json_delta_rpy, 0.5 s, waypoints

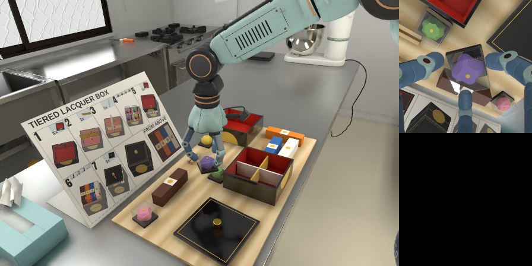R 525 -2 129, 1 0 -100, 17 99 0, 53, tips 0 -35 146, 29 16 146, -31 17 146. Base. Camera 317 577 553, 32 -80 -50, -94 -35 -4

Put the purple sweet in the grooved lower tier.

{"arm": {"position": {"x": -42.6, "y": -7.8, "z": 2.1}, "rotation": {"roll": -0.1, "pitch": 0.3, "yaw": -37.3}, "grip": 0.27, "thumb": {"thumb_x": 0.0, "thumb_y": 5.8, "thumb_z": -1.5}, "index": {"index_x": -7.1, "index_y": -3.7, "index_z": -1.9}, "middle": {"middle_x": 7.0, "middle_y": -6.0, "middle_z": -2.0}}, "base": {"forward": -0.1, "left": 0.0, "turn_left": 0.0}}
